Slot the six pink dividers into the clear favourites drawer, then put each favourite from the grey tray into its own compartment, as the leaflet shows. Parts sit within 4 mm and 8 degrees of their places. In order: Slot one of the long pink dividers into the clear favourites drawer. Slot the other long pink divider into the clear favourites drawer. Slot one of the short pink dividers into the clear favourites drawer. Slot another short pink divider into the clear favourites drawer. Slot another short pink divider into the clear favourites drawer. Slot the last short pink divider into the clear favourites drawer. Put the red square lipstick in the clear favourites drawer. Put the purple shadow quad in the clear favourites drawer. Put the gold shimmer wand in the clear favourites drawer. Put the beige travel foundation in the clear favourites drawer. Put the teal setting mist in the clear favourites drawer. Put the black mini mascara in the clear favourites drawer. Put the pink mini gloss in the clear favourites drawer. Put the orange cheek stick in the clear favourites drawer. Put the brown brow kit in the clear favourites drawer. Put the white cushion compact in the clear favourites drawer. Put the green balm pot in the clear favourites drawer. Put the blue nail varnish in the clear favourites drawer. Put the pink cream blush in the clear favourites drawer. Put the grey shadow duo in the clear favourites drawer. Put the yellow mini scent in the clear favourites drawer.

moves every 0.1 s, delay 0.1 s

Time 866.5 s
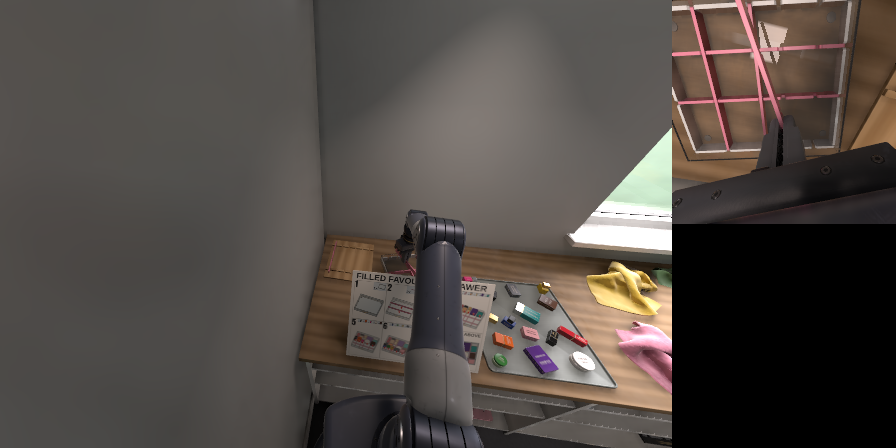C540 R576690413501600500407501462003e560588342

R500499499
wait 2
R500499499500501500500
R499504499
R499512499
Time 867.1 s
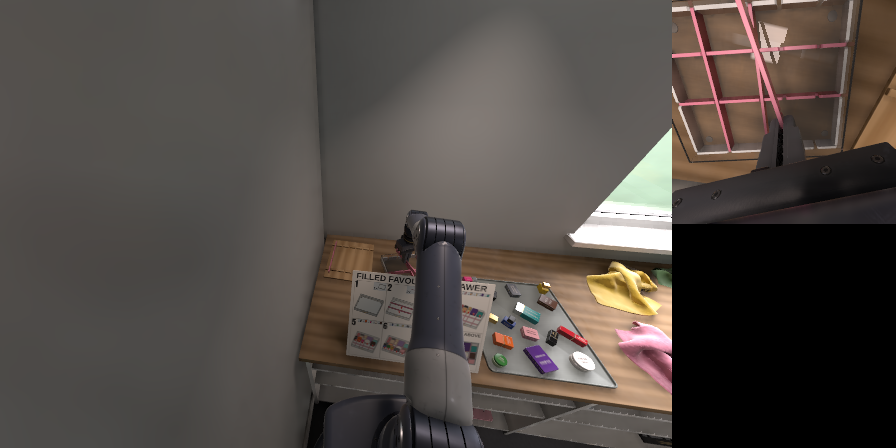C540 R576690413501600500407501463003e560588342

R499516499501502501500
R500514499501504501500
R500510499500508500500
R500505499500513500500
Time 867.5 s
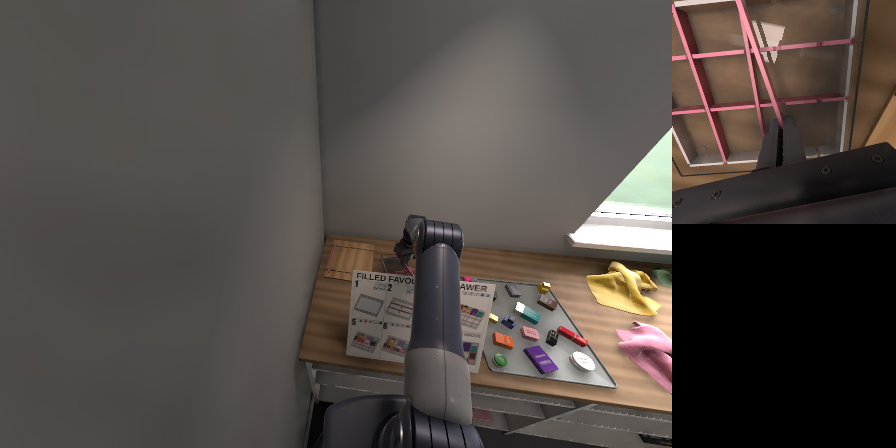C540 R576696413500600500405500468003e560592344

R500503499500513500500
R500503499500510500500
R500505499500506500500
R500506499
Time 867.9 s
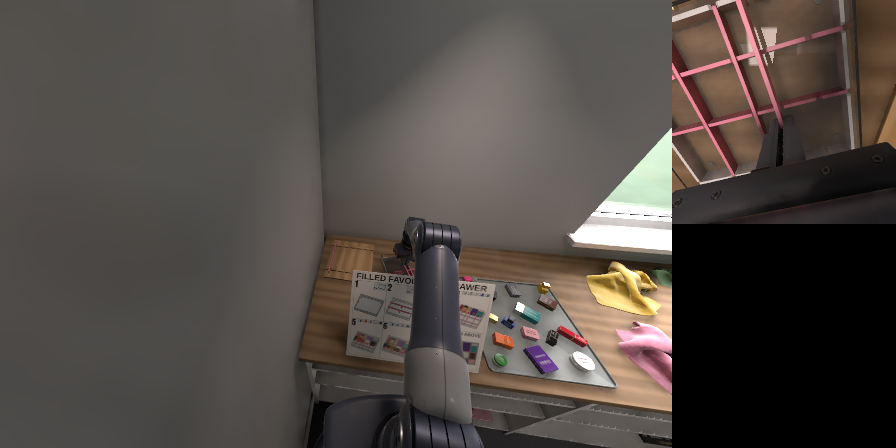C540 R576698413500600500401500483003e560593344

R500507499
R500509499
R500510499
R500509500
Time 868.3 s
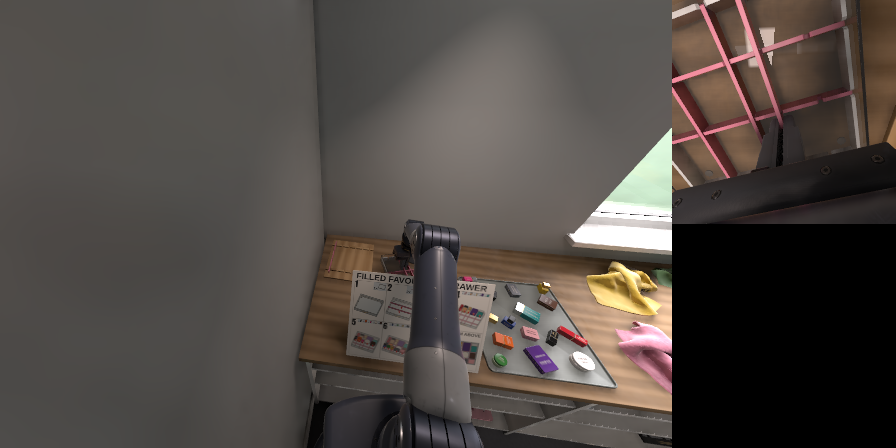C540 R576702413500600500401500485003e561596345

R500506499
hold
hold
R500502499500501500510
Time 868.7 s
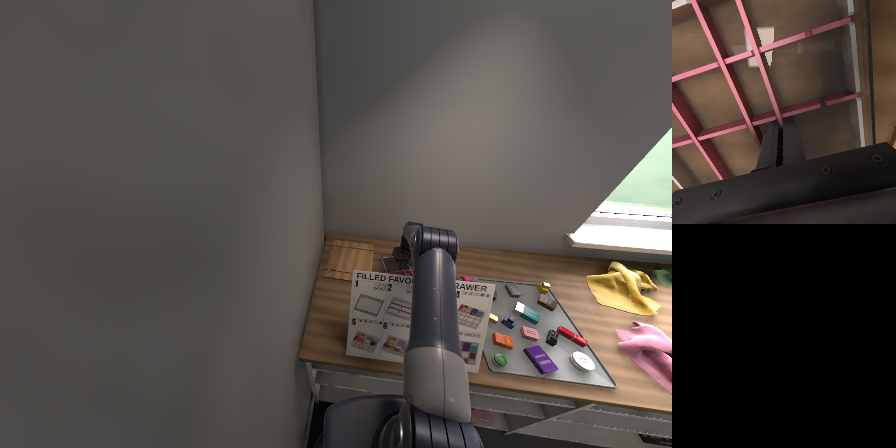C540 R576704414500600500401500485003e561598345

hold
R500501499
hold
R500493499
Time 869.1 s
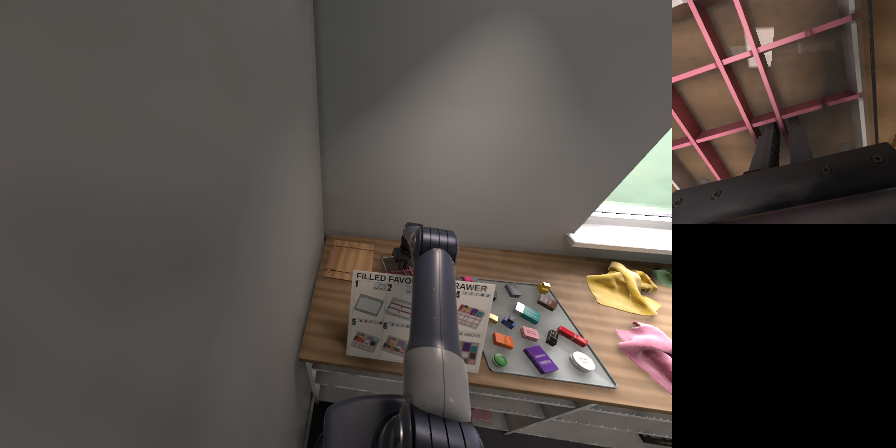C540 R576705413500600500401500486013e561598345

R500484499
R500475499
R500470499500499500500
R493471500501492500505
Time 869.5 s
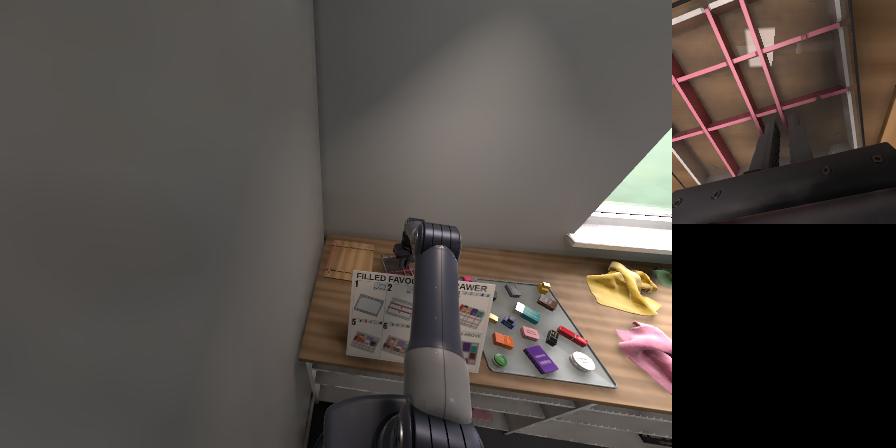C540 R576697413501600500401501486013e560594344

R481477502501481500500
R471484503501472501500
R466492504501466501500
R465496505502464500500
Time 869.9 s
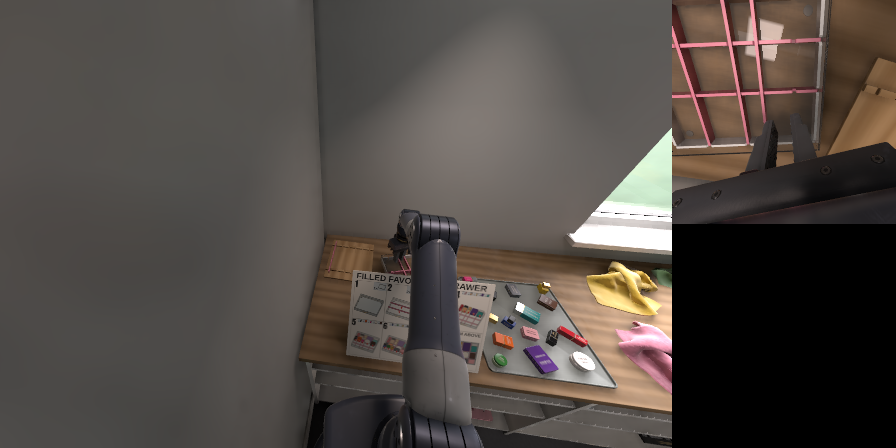C540 R566688414499600502411500455018e556586342

R464498504502463500500
R464498504502463501500
R464498505502463501500
R464497505502464500500
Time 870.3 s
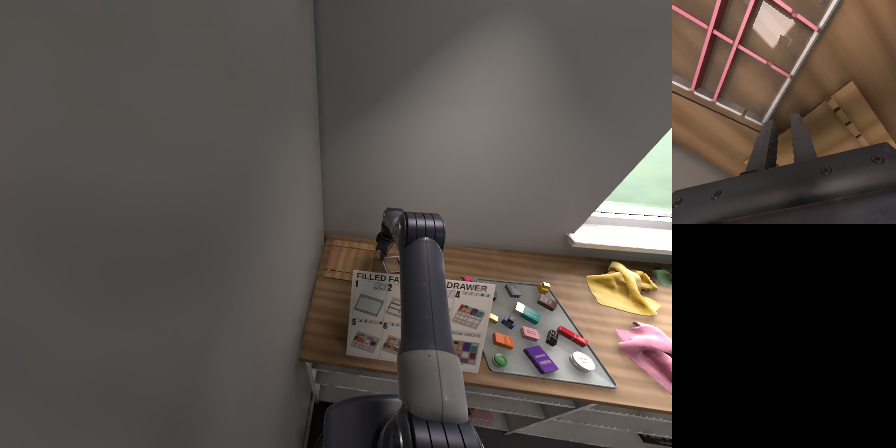C540 R548688417497600503456502410018e546584343

R464497504503464500500
R464498504503464500500
R464498504503463500500
R464498504503463499500
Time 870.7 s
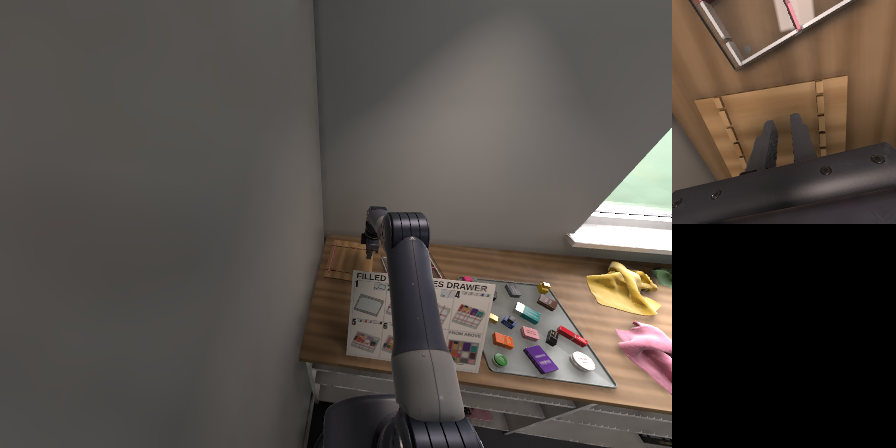C540 R534687419496600505503505400018e540585343

R464497504503463499500
R464497505503463499500
R465498504504464500500
R465498504504464500500
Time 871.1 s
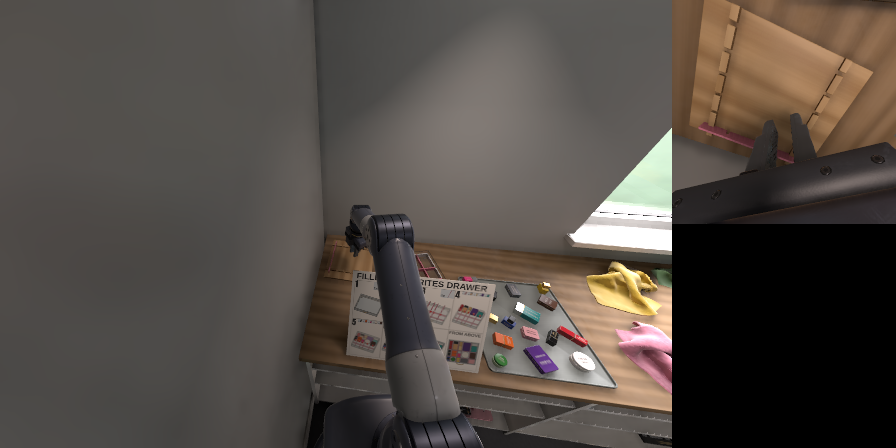C540 R518686421494600506556508418018e532586343

R464497504504464499500
R465497504504464498500
R466498504504465498500
R473501504504472499500
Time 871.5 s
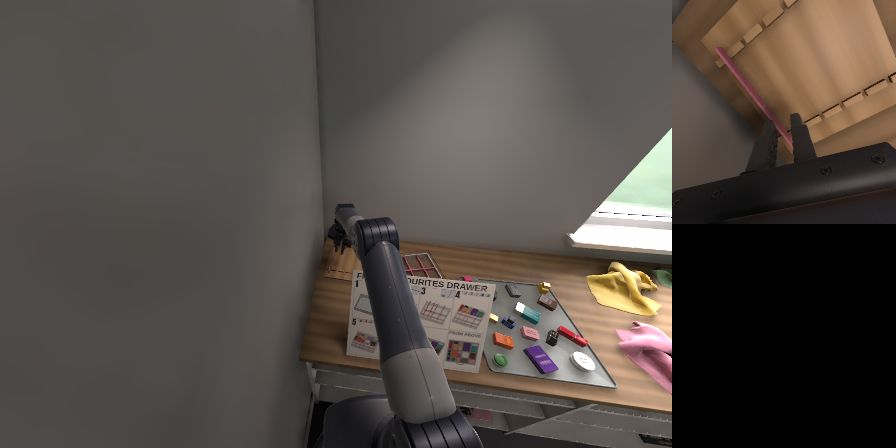C540 R502685423492599508591510460018e524589343

R483507502502482500500
R492509500501490500500
R497504500
hold
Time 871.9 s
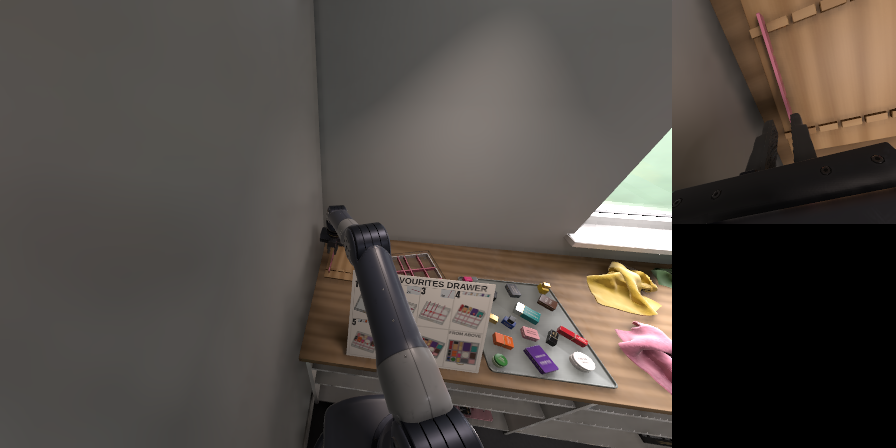C540 R495688424491599509598510484018e520594344

hold
hold
R501508499
R501517499
R501520499
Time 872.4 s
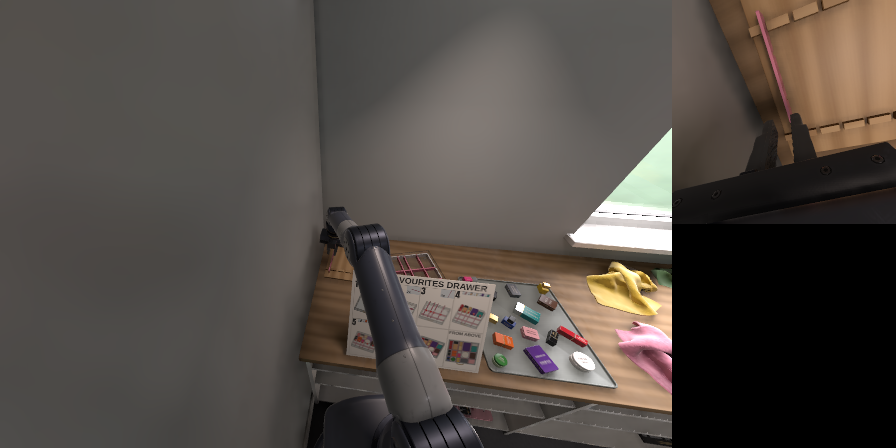C540 R495692424491599509598510484018e520597345

R501519499
R501517499
R501514499
R501511500
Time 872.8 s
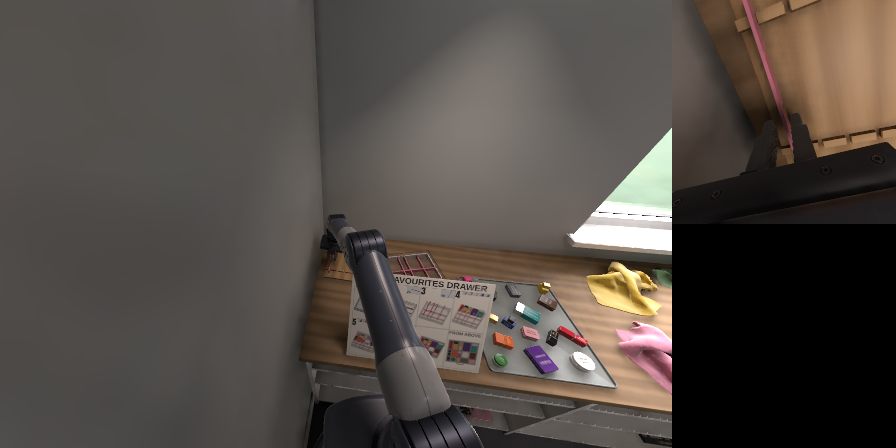C540 R495699424491599509598510484018e520601346

R501510499
R500506499
hold
hold
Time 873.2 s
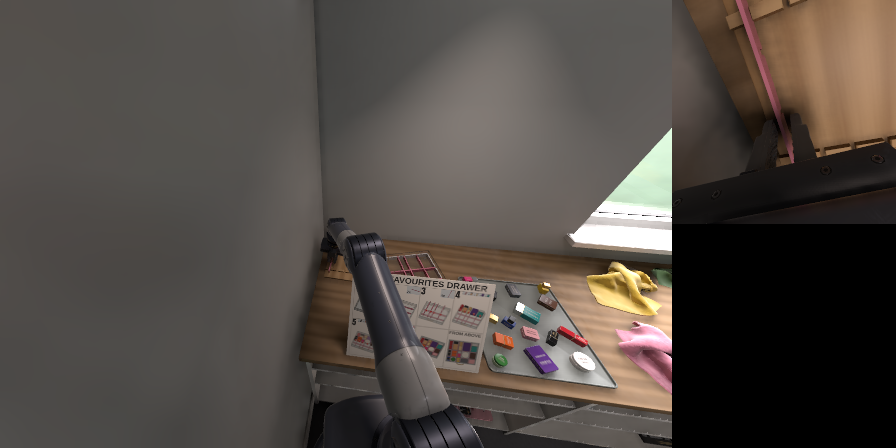C540 R495703424491599509598510484018e519605346

R501499499500500499482
hold
R501499499500500500500
hold
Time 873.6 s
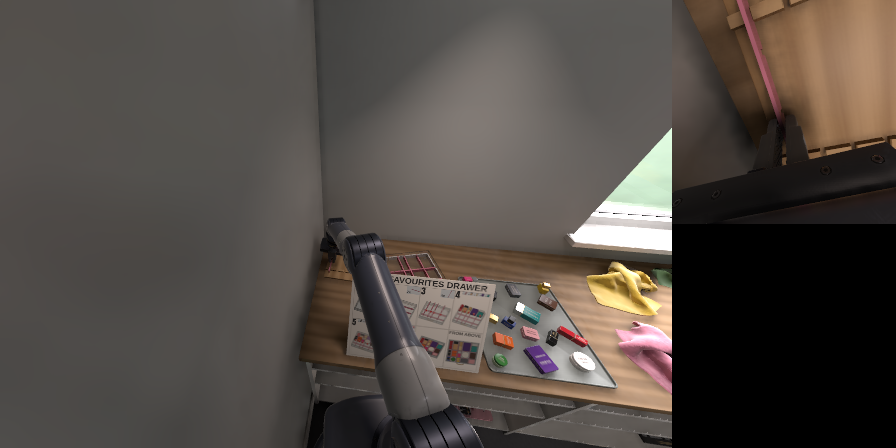C540 R495703424492599509598509484004e519605346

hold
hold
R501488499
R501476499
R503466499500501500500
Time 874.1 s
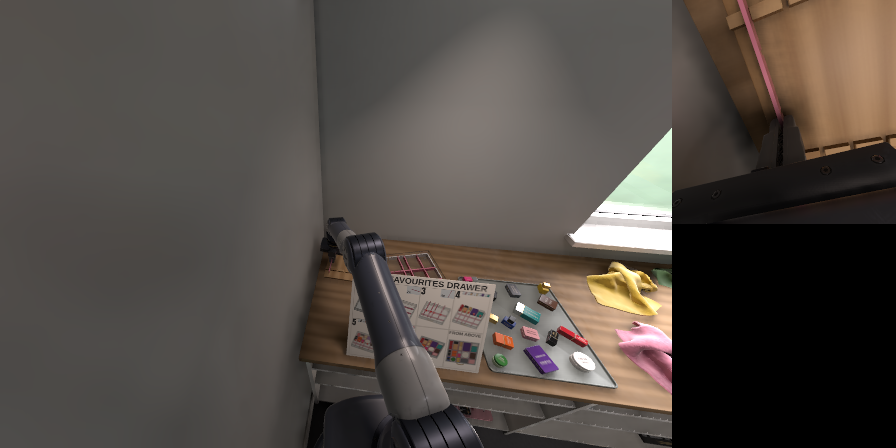C540 R495701423492599509598510484003e519603346

R509465498499505500500
R526473496498516501500
R544485493496527502500
R555493491495533502500
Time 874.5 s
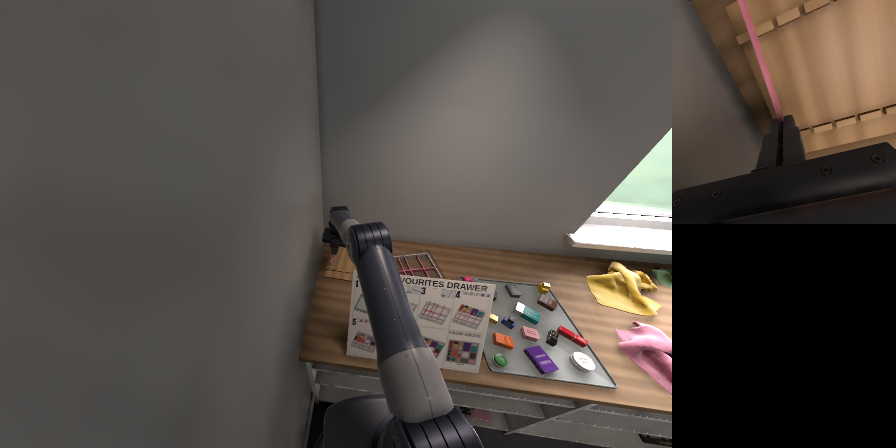C540 R501688423492599509596510472003e523592344

R558497491495536501500
R556499491495537500500
R552500491495536500500
R545500492496535500500
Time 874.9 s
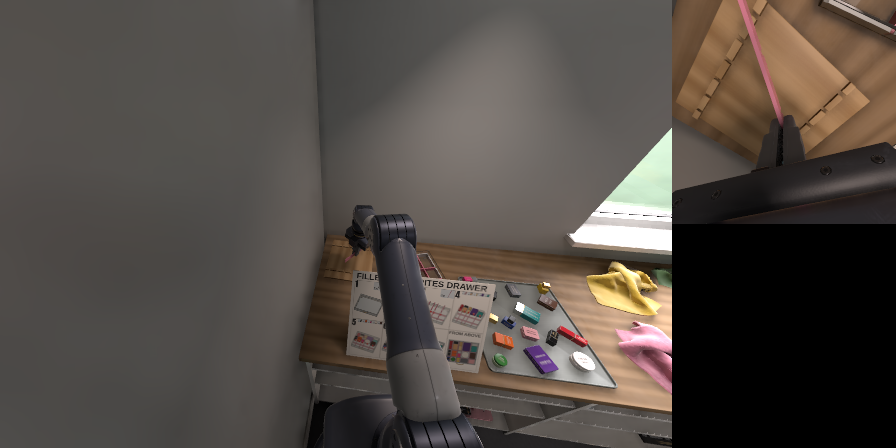C540 R525687420494600505568508427003e535586344

R539500492496536499500
R533499493496537499500
R529499493496536499500
R526500493496536499500
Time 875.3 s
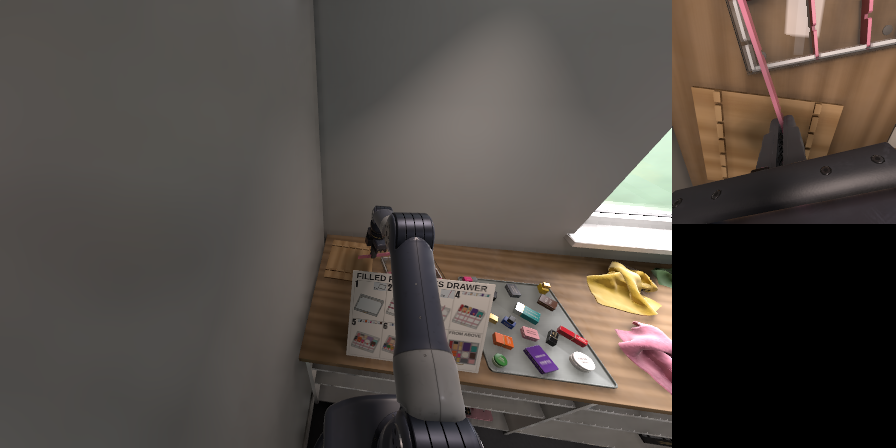C540 R544687417497600501511502401003e545585343

R523500494497536498500
R521499494497536497500
R519499494497536498500
R519500494497537498500
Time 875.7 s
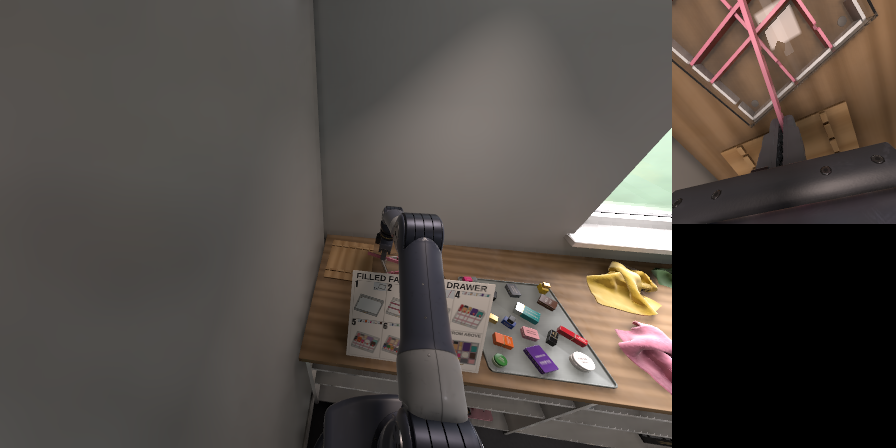C540 R553687415499600498464498407003e548585343

R519500493498537497500
R518500494498535496500
R517500494498533497500
R512504495498524498500
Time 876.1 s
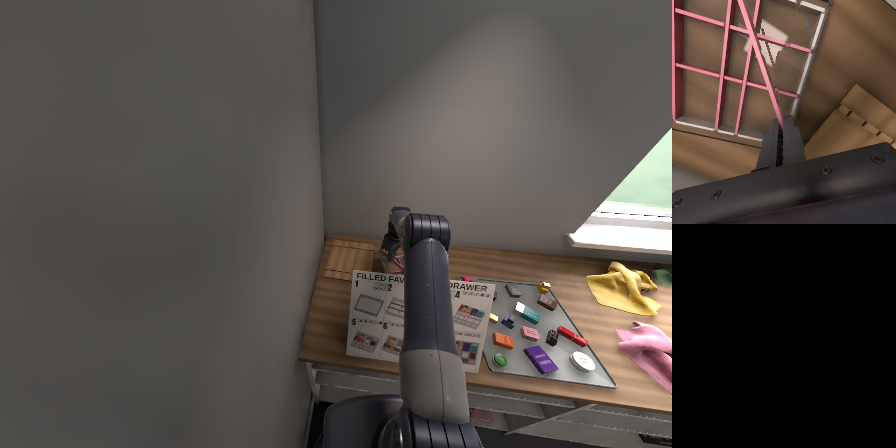C540 R561687413501600495420498440003e552586343

R507507497499515498500
R503505499500507499500
R501501499
hold
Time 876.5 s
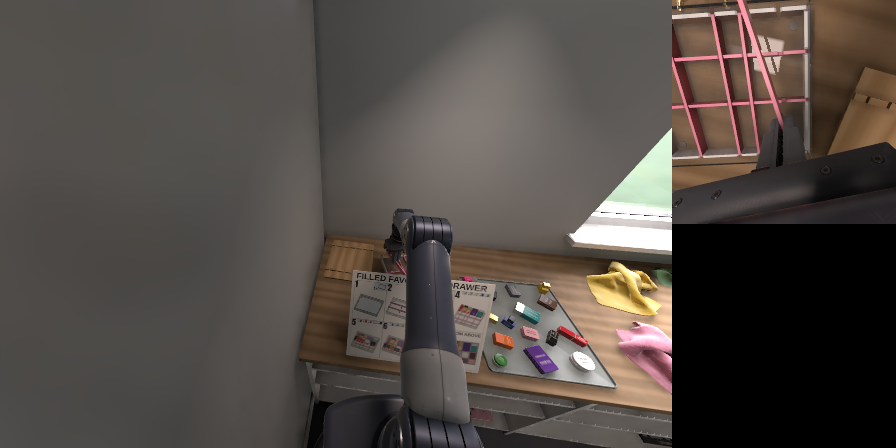C540 R565690412502600493407499463003e554588343

hold
hold
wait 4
R499508499
R499516499500501500500
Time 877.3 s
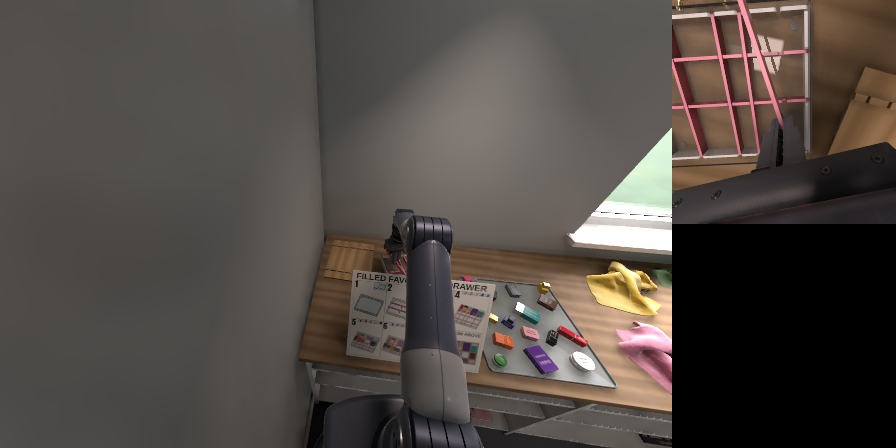C540 R565690412502600493407499463003e554588343

R500517499500503499500
R501512499500505499500
R500507499500510499500
R500504499501514499500
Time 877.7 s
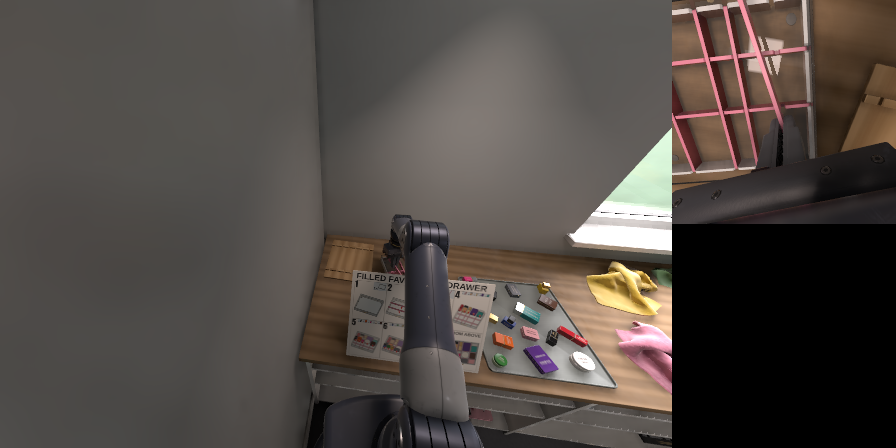C540 R565697411503600493405500469003e554592345

R500503499501512499500
R500504499500509500500
R500505499
R500506499
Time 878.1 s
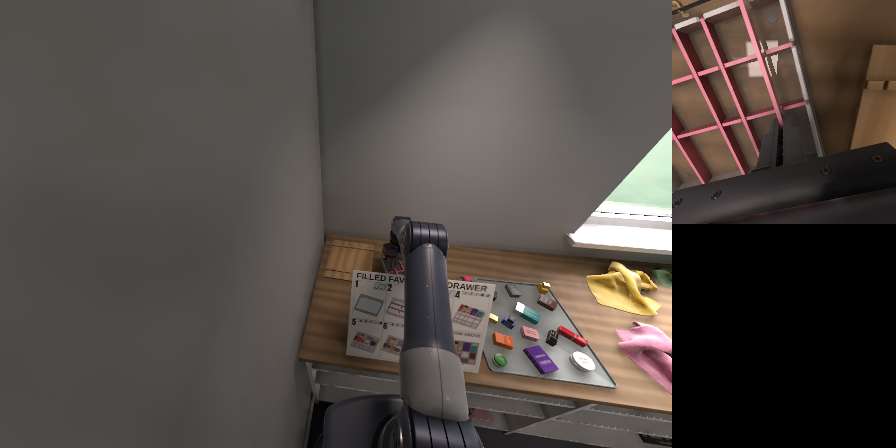C540 R564699411502600493401501485003e554594345

R500508499
R501510499
R501509500
R500508499
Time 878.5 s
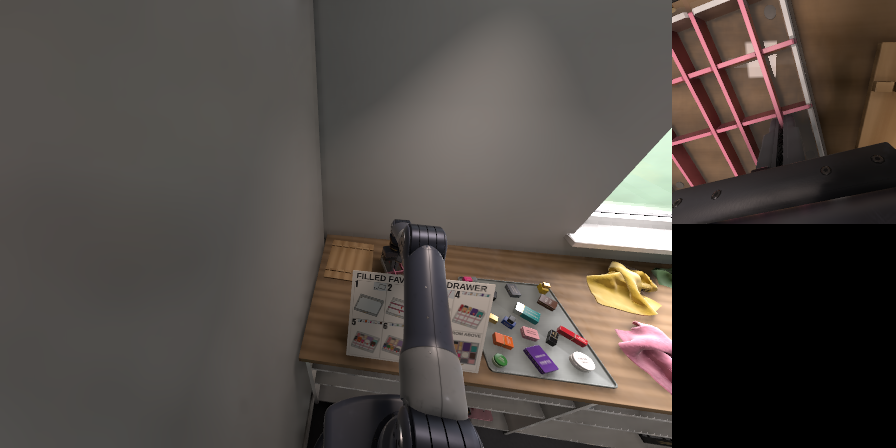C540 R565703411502600493401501485003e554596346

R500505499
hold
hold
R500502499500500500510
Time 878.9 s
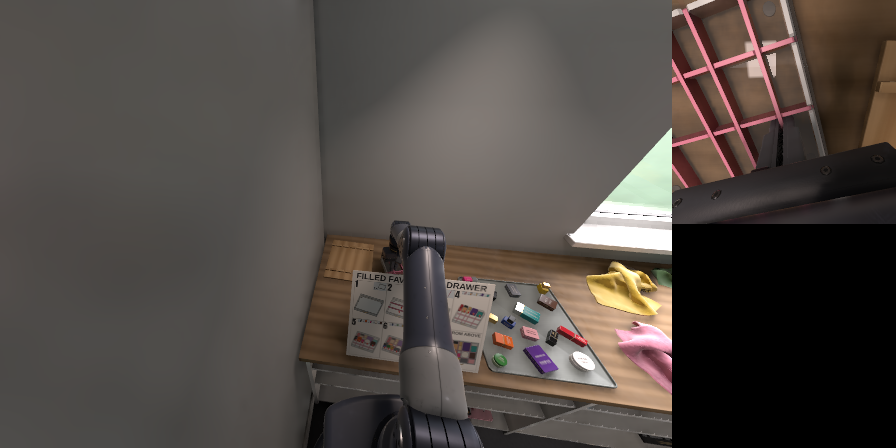C540 R565704412502600493401501485003e554598347

hold
hold
hold
R500493499
R500480499
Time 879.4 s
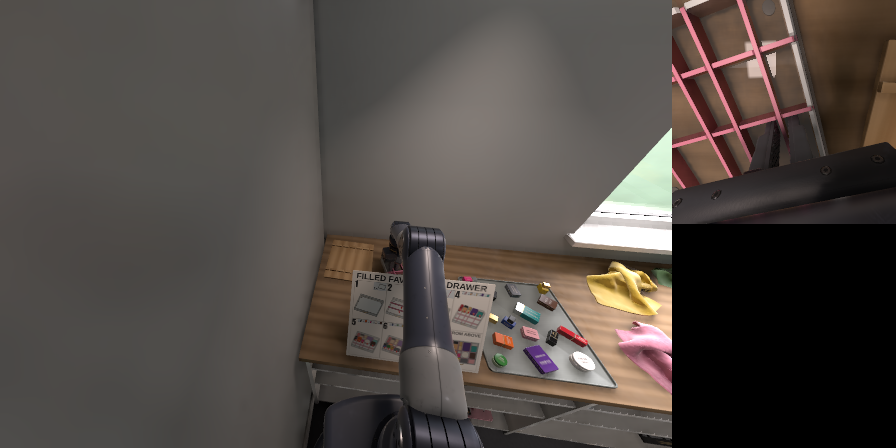C540 R565705412502600493401501485013e554598347

R500466499
R500458499
R500460499
R500467499
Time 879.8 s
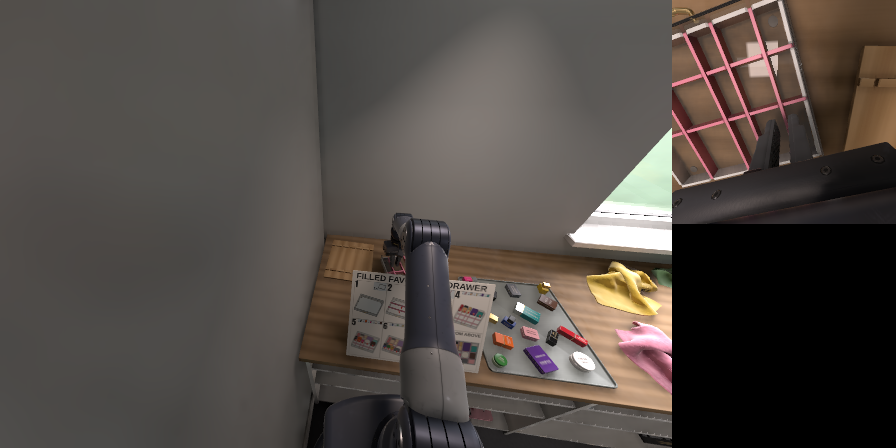C540 R564692411502600493401501485013e553589344

R500479499
R501491499
R501498499
hold
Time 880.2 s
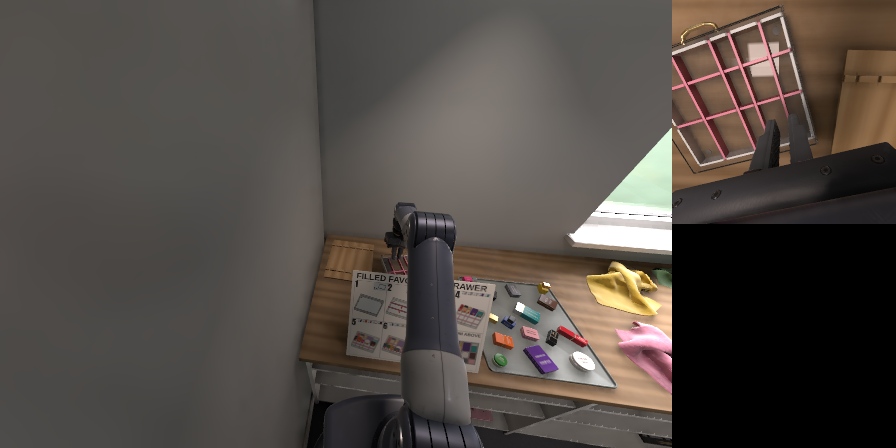C540 R565682412502600493401501485013e553584342

hold
B500497499
B499487496
B499473491
B498460487
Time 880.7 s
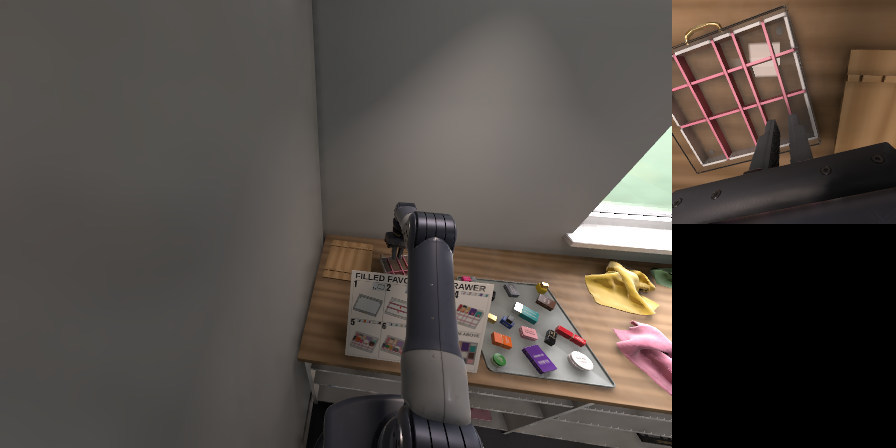C540 R565682411503600493401501485013e554584342

B497451483
B497444481
B497441480
B496441480
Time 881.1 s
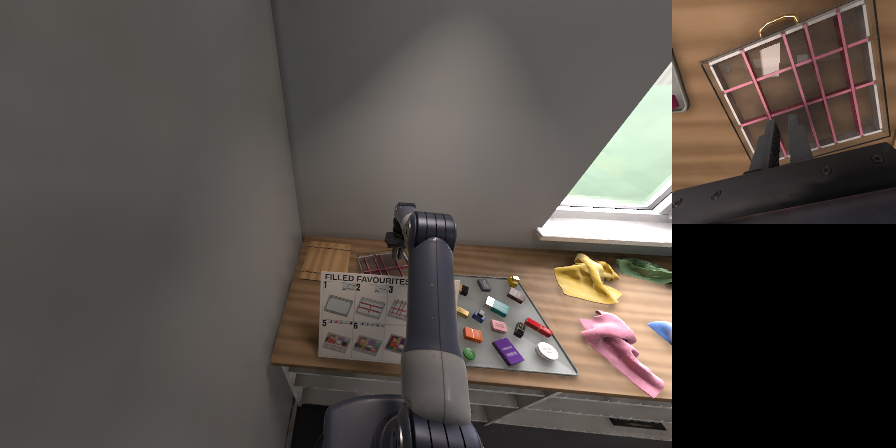C540 R565682411502600493401501485013e554584342

B496444481
B497451483
B498461486
B499473490
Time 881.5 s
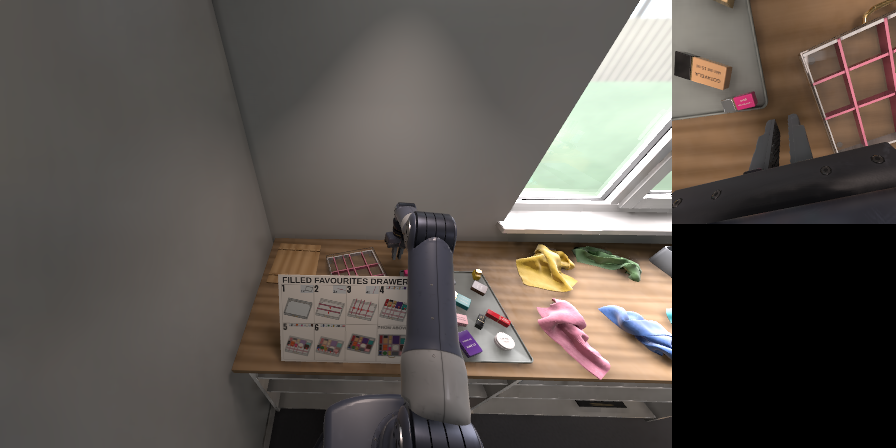C540 R564682411502600493401501485013e553584342

B500487495
hold
hold
hold
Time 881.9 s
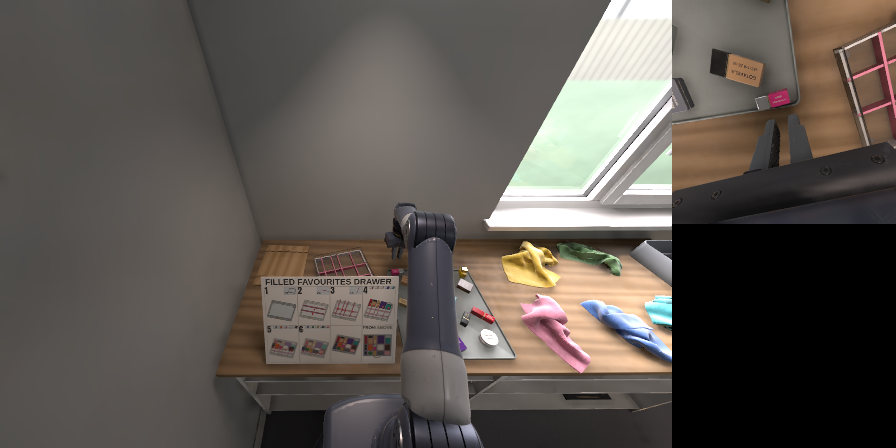C540 R564682411502600493401501485013e553584342

R501499499
hold
hold
R508499494500493500540
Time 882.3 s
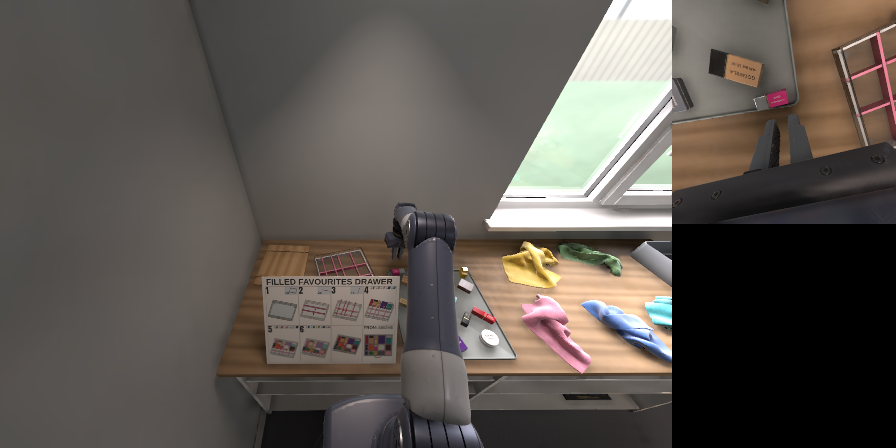C540 R565682411502600493401501485013e553584342

R517499487500485501540
R527499480501477502540
R533498475501470502540
R538498472501466502540
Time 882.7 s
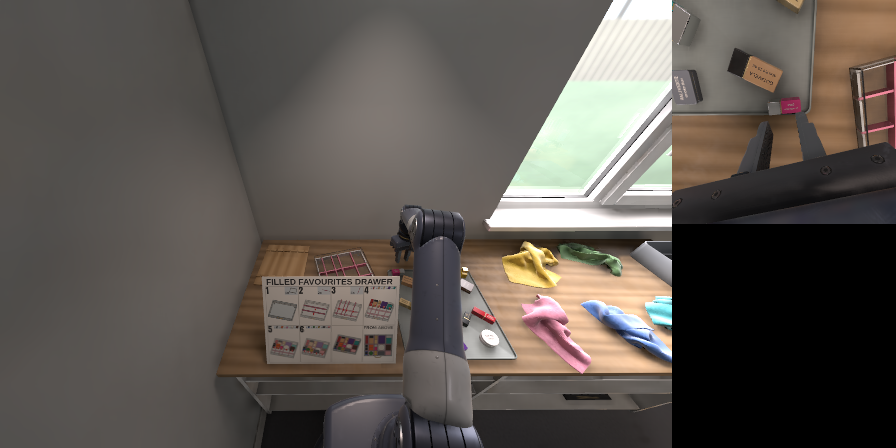C540 R574682405502600494409500459039e559578338

R539498472501465502540
R540498471501464502540
R540499471500464502500
R540499471500464501500
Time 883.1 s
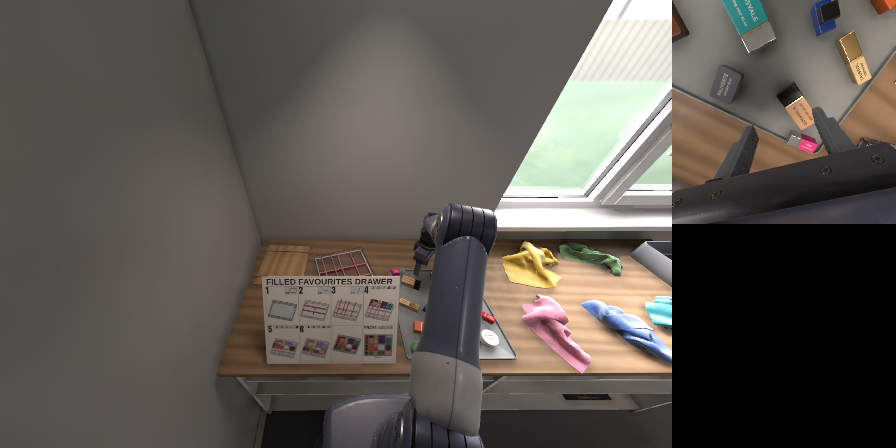C540 R589682395502600496438498422070e566573333

R540498471501464501500
R539497470501464501500
R540498470501464501500
R540498471501464501500
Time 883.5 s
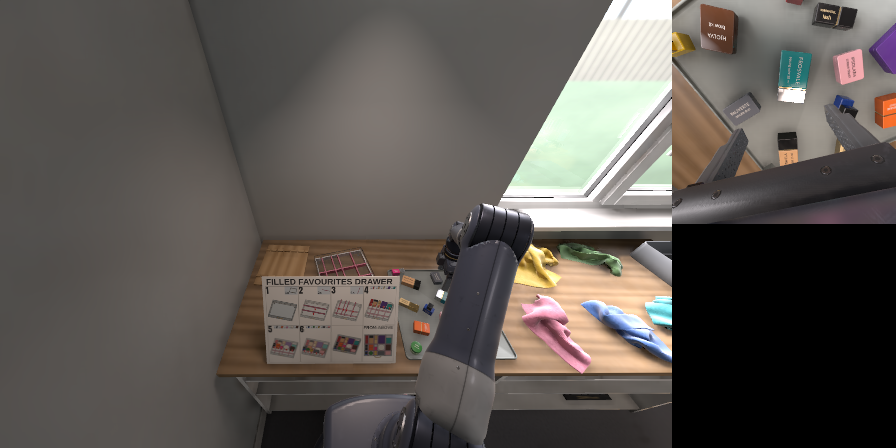C540 R606681383502600497487498401092e576569326

R540499471500463500500
R539499471500463500500
R538499471501465500500
R538498472501466500500
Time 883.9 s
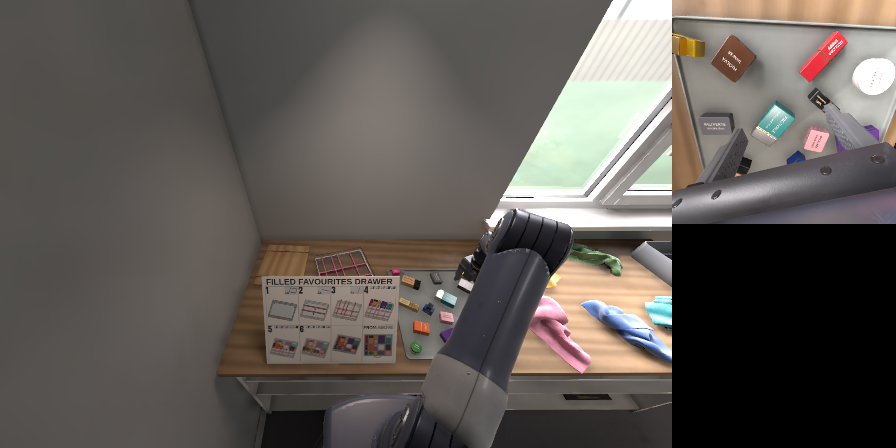C540 R624681370501600499542498409092e585568319

R535499474501468500500
R525505482500477500500
R513509490500487500500
R504507496500494499500
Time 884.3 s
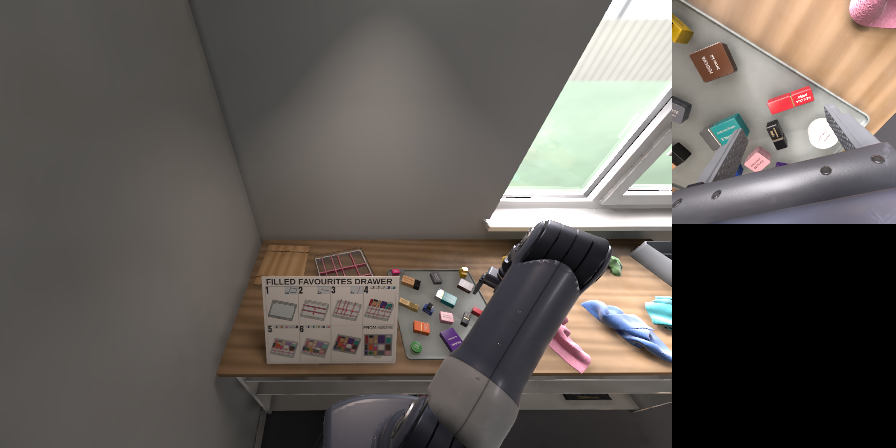C540 R639683360501600500578500438092e594570313

hold
hold
hold
R499507499500501500500
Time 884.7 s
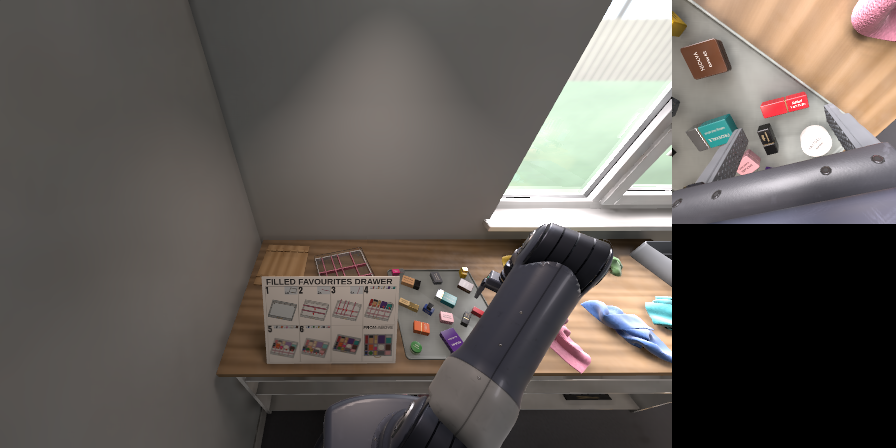C540 R640684359501600500580499440092e595570313

R499516498
R499523498500501501500
R499524498
R499522498501501500500
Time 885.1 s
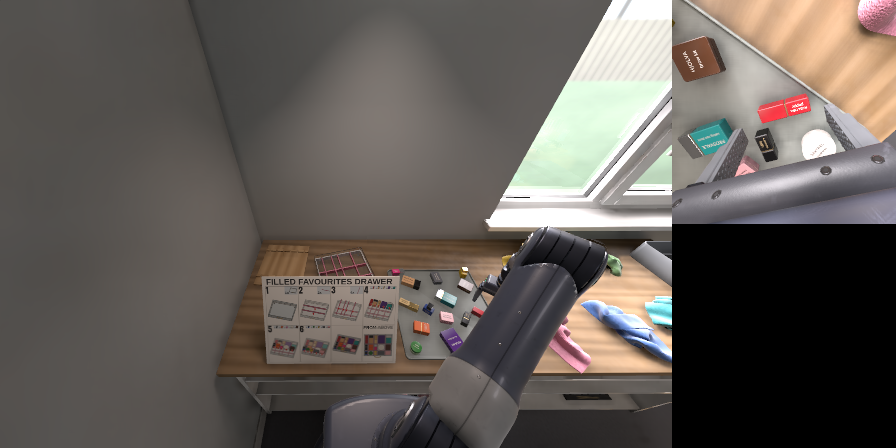C540 R640690359501600500580499440092e596574315

R499519499
R499515499500501500500
R499512499
R500506500
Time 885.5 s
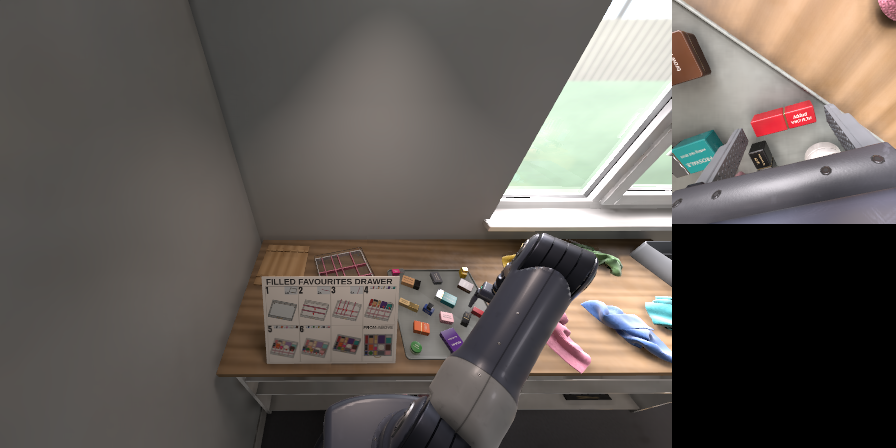C540 R640699359500600500579500438092e599579317

hold
R499499499
R499499499500500500460
R499499499500500500460
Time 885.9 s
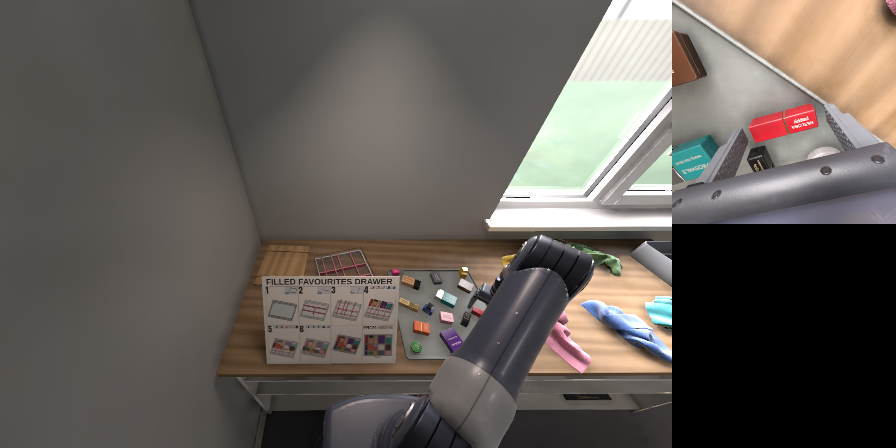C540 R640701359500600501579500438092e599581317

R499499499500500500460
R500499499500500500460
R500499499500500500490
R499499499500500500490
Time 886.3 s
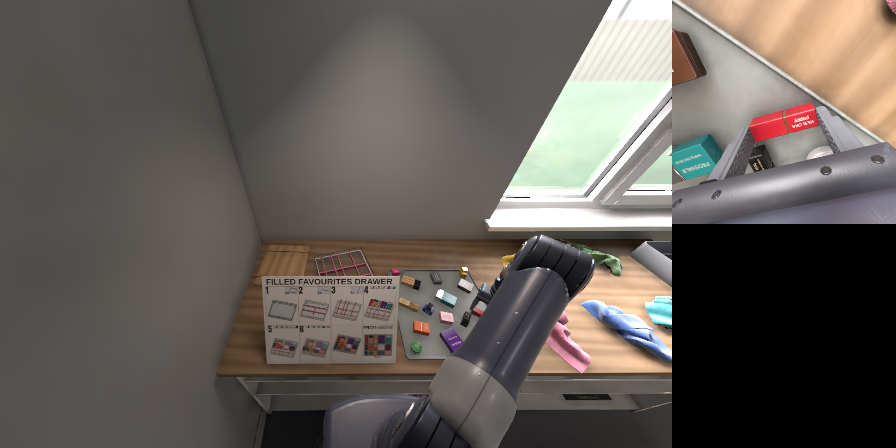C540 R640701359500600500579500438074e599581317

R499499500500500500490
hold
hold
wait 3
R500487499
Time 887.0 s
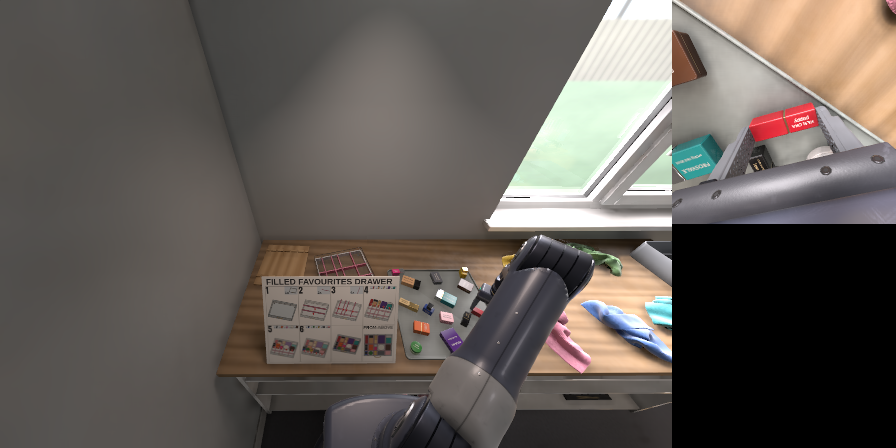C540 R640701359500600500579500438074e599581317

R499474499
R495466501
R488465504500501500500
R471474510501503500500
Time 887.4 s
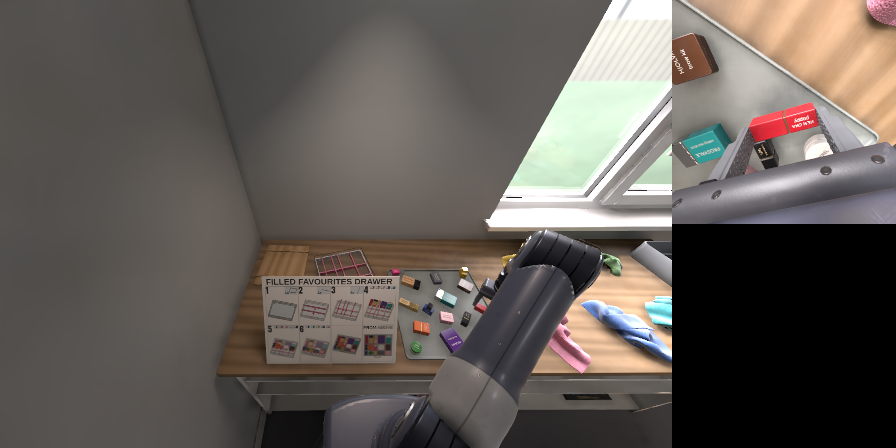C540 R639692359500600500579500438074e596574315

R454487516501505501500
R444496521501506501500
R443499521501507501500
R442500521502507501500
